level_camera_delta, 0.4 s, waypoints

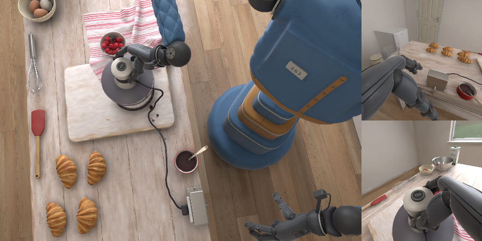R -182 904 386, -55 75 -37, -56 0 83, 62, tips 17 10 124, 27 88 125, 6 88 125, -14 43 57. L 239 896 -56, -45 80 41, 68 0 73, 96, tips 17 13 122, 29 -106 123, 6 -107 125, -13 -41 66. Camera 1131, 0 97 23, 100 0 0

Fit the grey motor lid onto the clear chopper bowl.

R500509500501500499485t504535493i499482499m500482497r500499500 L500500500500500500500t501500500i500500500m500500500r500500500
